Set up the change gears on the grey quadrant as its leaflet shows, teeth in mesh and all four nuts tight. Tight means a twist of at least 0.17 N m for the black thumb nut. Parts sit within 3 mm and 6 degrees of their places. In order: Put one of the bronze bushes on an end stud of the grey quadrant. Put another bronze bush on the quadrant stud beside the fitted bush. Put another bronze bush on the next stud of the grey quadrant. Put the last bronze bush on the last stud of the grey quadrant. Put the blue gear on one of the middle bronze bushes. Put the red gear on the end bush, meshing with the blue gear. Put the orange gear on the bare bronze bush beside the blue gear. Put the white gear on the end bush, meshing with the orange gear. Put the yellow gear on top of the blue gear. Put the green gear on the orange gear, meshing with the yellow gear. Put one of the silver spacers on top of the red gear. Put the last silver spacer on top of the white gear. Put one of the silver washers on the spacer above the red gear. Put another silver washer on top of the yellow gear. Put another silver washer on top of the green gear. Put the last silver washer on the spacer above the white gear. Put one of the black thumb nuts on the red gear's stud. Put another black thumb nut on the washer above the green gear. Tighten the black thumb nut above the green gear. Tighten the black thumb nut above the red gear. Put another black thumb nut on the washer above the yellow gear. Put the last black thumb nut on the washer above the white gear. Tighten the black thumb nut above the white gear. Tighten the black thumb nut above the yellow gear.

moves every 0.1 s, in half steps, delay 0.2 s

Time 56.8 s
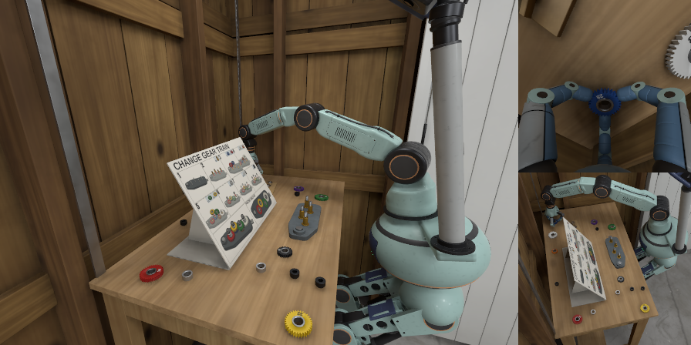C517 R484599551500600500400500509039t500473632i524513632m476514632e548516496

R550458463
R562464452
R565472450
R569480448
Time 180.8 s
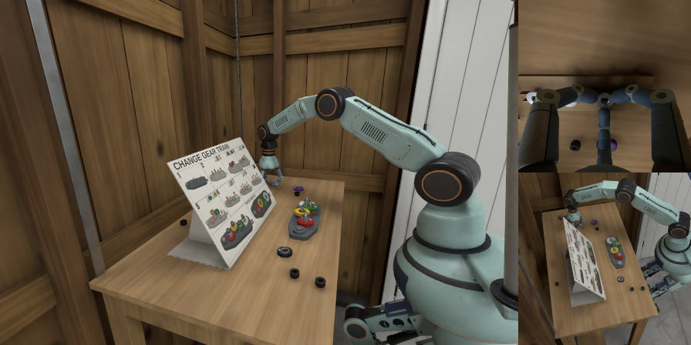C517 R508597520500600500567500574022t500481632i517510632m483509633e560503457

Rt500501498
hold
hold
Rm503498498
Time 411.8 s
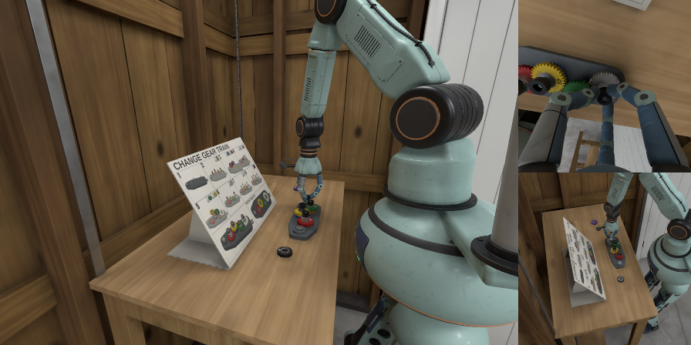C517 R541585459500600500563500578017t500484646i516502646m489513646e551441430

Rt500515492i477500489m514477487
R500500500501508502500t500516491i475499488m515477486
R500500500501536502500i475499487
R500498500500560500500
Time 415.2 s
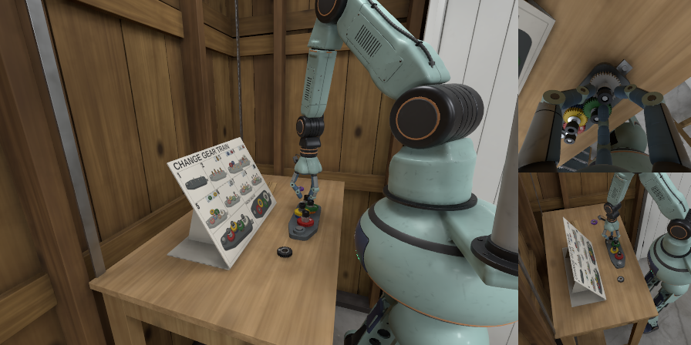C517 R541584459500600500599500485033t500476646i519513646m477513647e551440430

R500490500500496500500m502500500
R498484501500468500500m502497499
R497480499500438500500
R497476495500424500500
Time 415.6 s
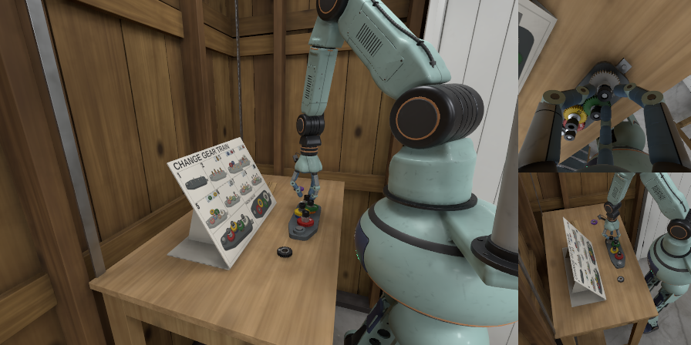C517 R541582459500600500600500494033t500476646i520512646m478515647e552439429

R495474492500422500500
R489476483500424500500
R482480476500424500500
R478486469500422500500
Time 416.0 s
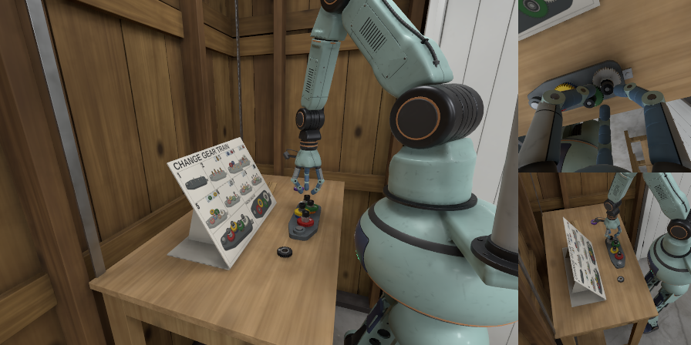C517 R540577457500600500587500550032t500476646i520512646m479513647e553435424

R477490465500422500500
R476494463499424498500
R475498466499424498500
R475500466498424501500
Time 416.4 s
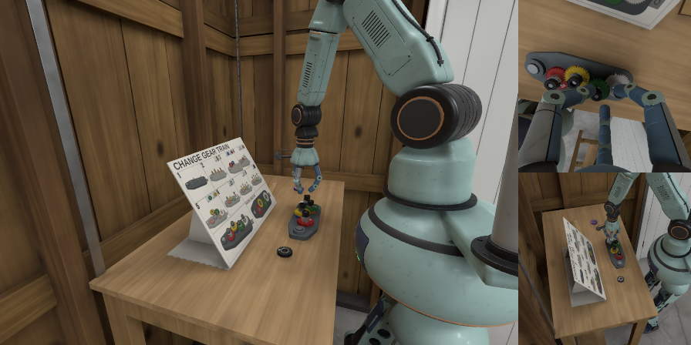C517 R535575450501600501545499589032t500476646i520512646m479513647e551432418

R474500464498422501500
R477500465500422500500
R475502466500422500500
R474502464498424501500
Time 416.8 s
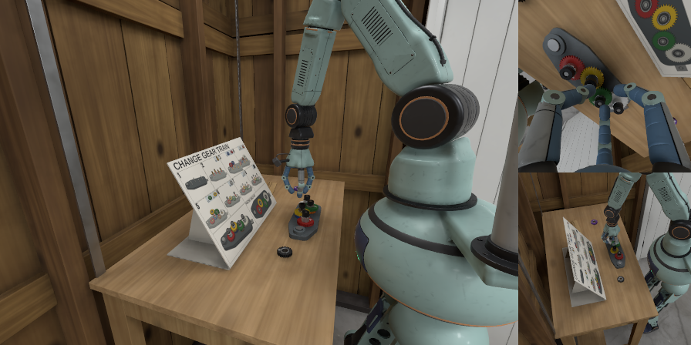C517 R529575442500600501488500599032t500476646i520512646m479513647e548431414

R476502463498424501500
R477502465500424500500
R475504466500424500500
R475504466500422500500
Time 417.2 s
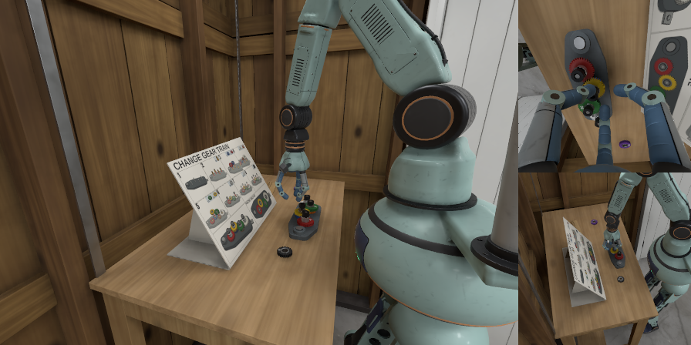C517 R524575435500600500436500577032t500476646i520512646m479513647e544431410

R474504464500422500500
R474502464498424501500
R476502463497422499500
R477502465500424500500
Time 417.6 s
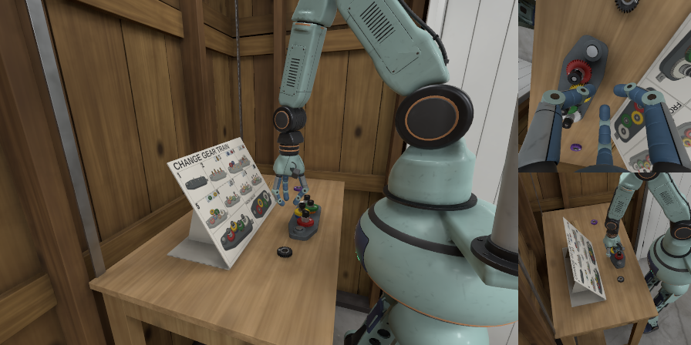C517 R518576427500600500404500528032t500476646i520512646m479513647e541431406

R475504466500422500500
R475504466500422500500
R477502468500424500500
R480502470500424500500
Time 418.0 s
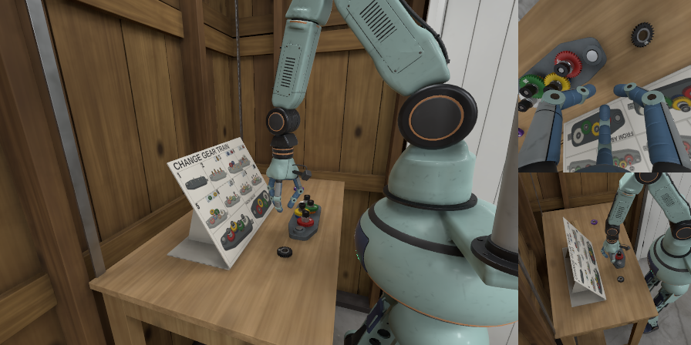C517 R513577420500600501404500470032t500476646i520512646m479513647e537432402

R483502473498424501500
R486502478498424501500
R486502483500422500500
R489502486500422500500
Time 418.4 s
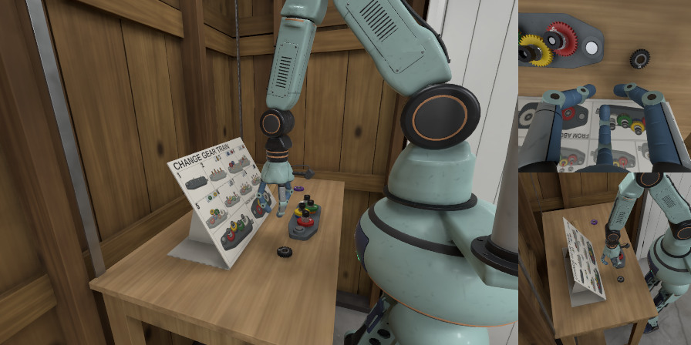C517 R509577414500600500436500423032t500476646i520512646m479513647e535432399

R493502490500428500500
R497500495500456500500
R499500498500484500500
hold
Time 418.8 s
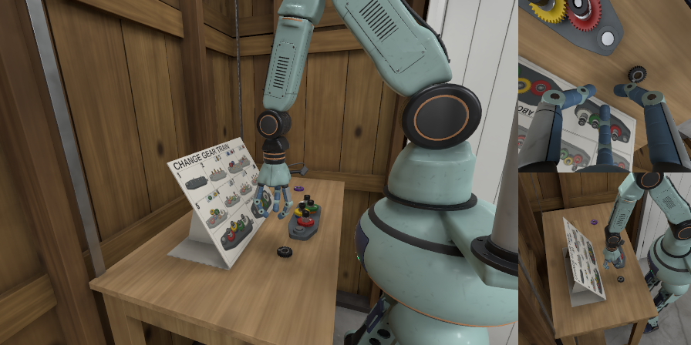C517 R507577412500600500478500403032t500476646i520512646m479513647e534433398

hold
B499498500
B497493500
B494486500
B491480500
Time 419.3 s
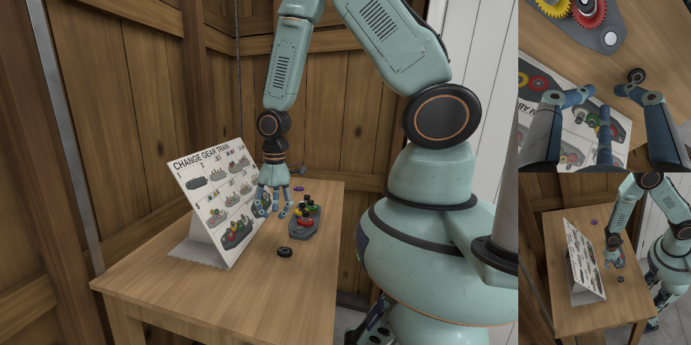C517 R508577412500600500480500402032t500476646i520512646m479513647e535433399

B488474500
B486470500
B485467501
B485466501
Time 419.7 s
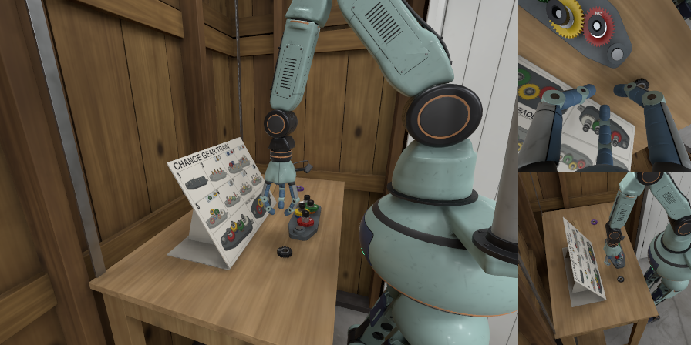C517 R515577419500600500480500402032t500476646i520512646m479513647e543433407

B485467500
B486469500
B488472500
B490477500
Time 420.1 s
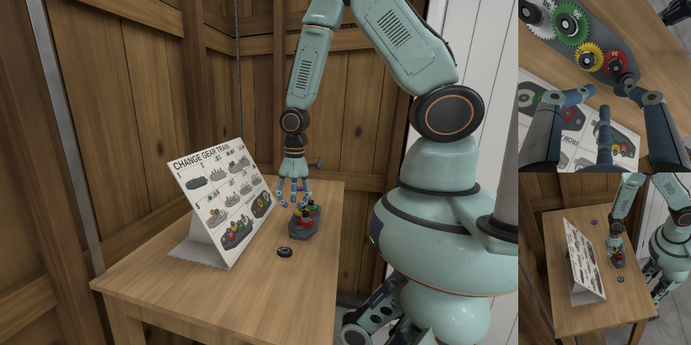C517 R526577431500600500480500402032t500476646i520512646m479513647e554433418

B493484500
R498500497 B496491500
hold
hold
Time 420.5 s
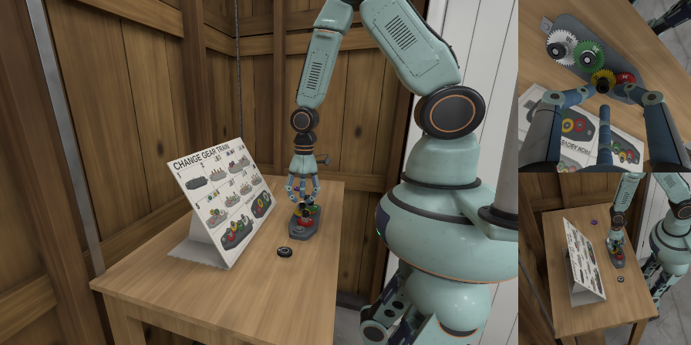C517 R533577438500600500480500402032t500476646i520512646m479513647e559433424

hold
hold
hold
hold
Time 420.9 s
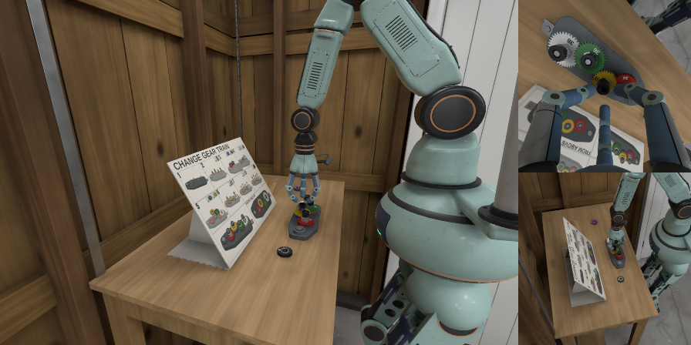C517 R533577438500600500480500402032t500476646i520512646m479513647e559433424

R498498501
Re511502495
R500498500e520506490
Re525510486
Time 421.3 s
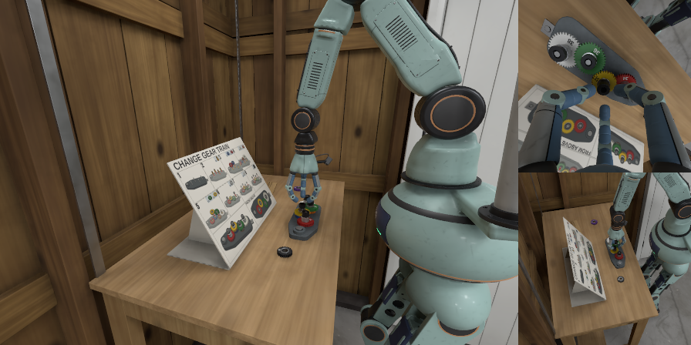C517 R533577438500600500480500402032t500476646i520512646m479513647e559432424

Re531510485
Re532514484
Re537518483
Re540520481
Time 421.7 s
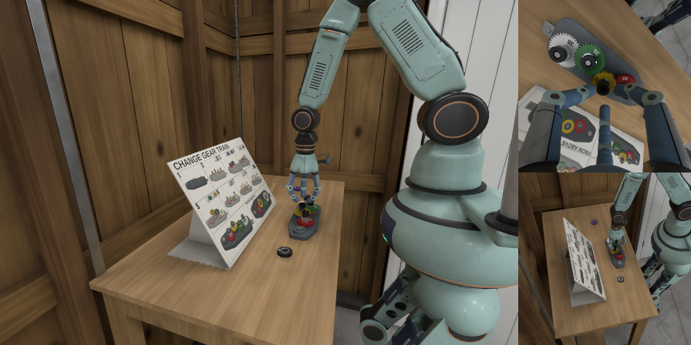C517 R533577438500600500480500402032t500476646i520512646m479513647e566435421

Re542524480
Re542526480
Re540526481
Re537526483
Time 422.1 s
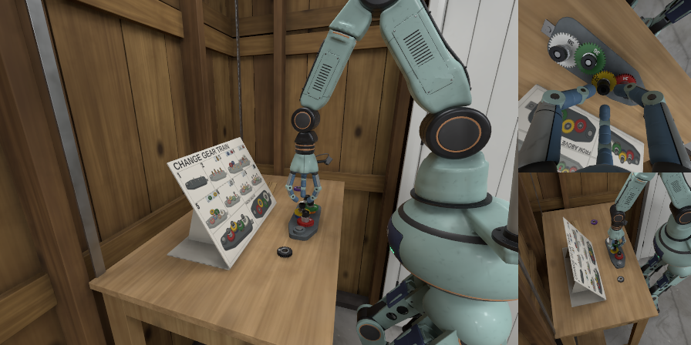C517 R533577438500600500480500402032t500476646i520512646m479513647e574440417

R500500500e535526484
Re532528484
Re531528485
Re529528486
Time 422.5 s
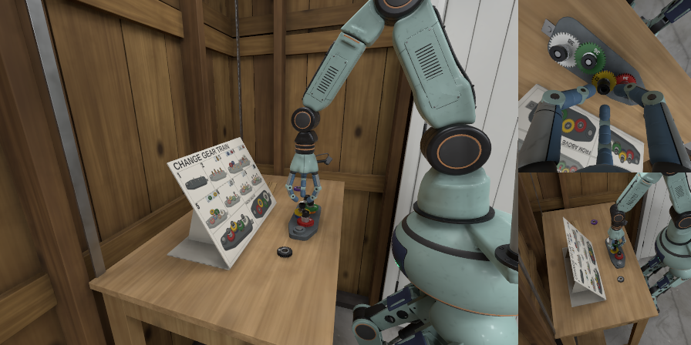C517 R533577438500600500480500402032t500476646i520512646m479513647e582446413

Re527530487
Re526530488
R500502500e524530489
Re521526489
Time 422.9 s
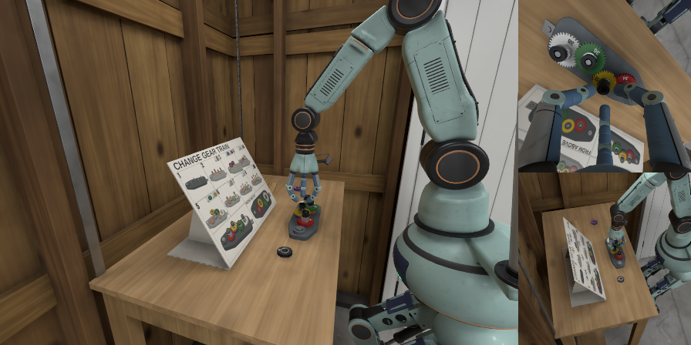C517 R533577438500600500480500402032t500476646i520512646m479513647e587451411

Re516522492
R500502500e513518494
Re509516496
hold
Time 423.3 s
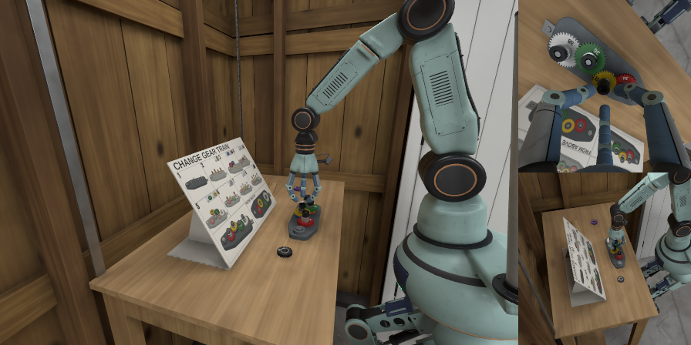C517 R533577438500600500480500402032t500476646i520512646m479513647e592457409

Re503508498
hold
hold
hold
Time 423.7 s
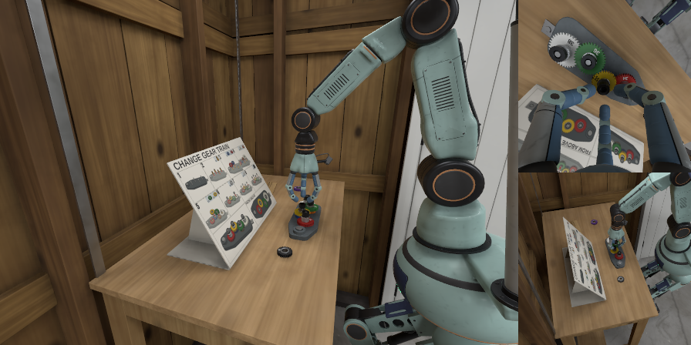C517 R533577438500600500480500402032t500476646i520512646m479513647e594459408

hold
R499502503500498500500
R502504506
hold
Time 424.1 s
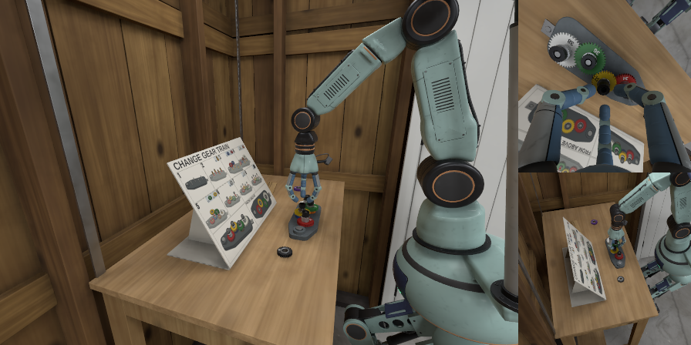C517 R533577438500600500481500402032t500476646i520512646m479513647e593459408

hold
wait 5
R497500499
hold
hold
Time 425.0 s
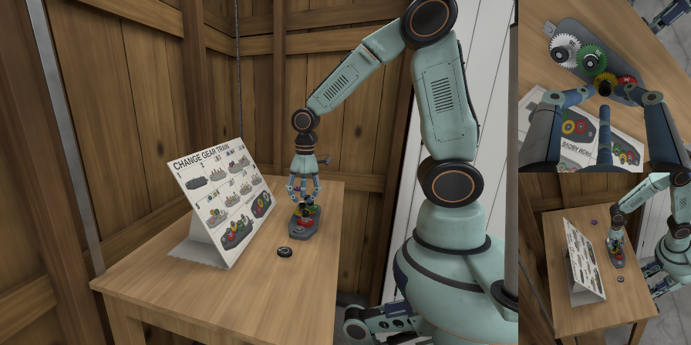C517 R533577439500600500481500402032t500476646i520512646m479513647e593459408

hold
R501514497
R501526497
R499530498
R500524500
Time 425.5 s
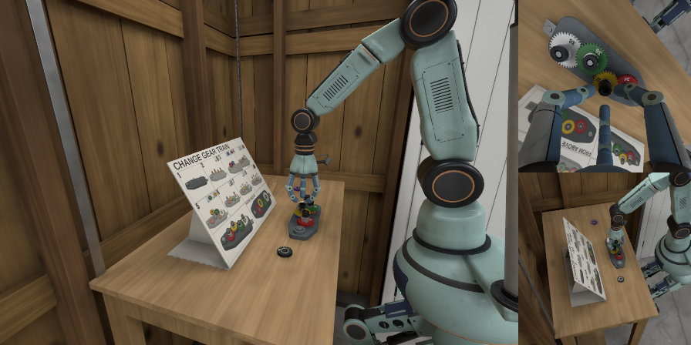C517 R533579438500600500481500402032t500476646i520512646m479513647e591460409

R502514499
hold
hold
hold
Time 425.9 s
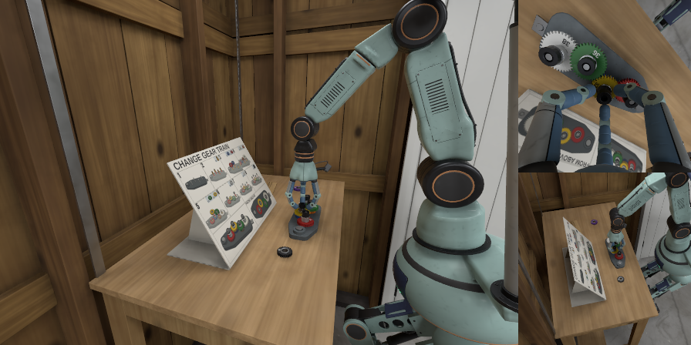C517 R533584438500600500481500402032t500476646i520512646m479513647e589461410

Rt500504500i496497500m504497500
hold
Rm504497500
Rt500504501i496498500m505497500
Ri496498500m505497500
